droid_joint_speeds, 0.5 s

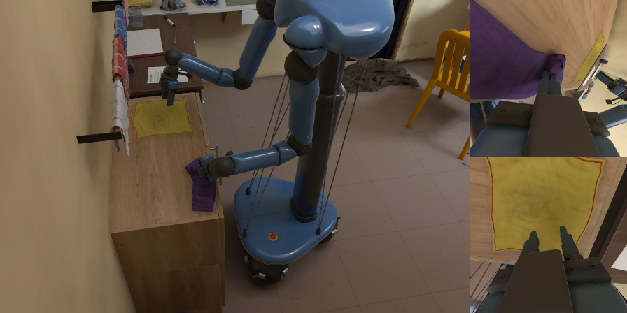R joints 9 11 107 4 -106 -28, 524 -273 883, 21 3 -98, 34 -94 4, 45. L joints 15 -12 110 47 -88 14, 425 139 832, 32 -67 -67, 29 -60 74, 3. Torso joints 671. Base. Camera 518 1367 2124, -13 -70 -71, -98 18 1

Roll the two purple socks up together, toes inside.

[0.00, 0.00, 0.00, 0.00, 0.00, 0.00, 0.52, 0.01, 0.00, 0.00, 0.00, -0.01, -0.01, 0.83, 0.000, 0.000, 0.000, 0.000]
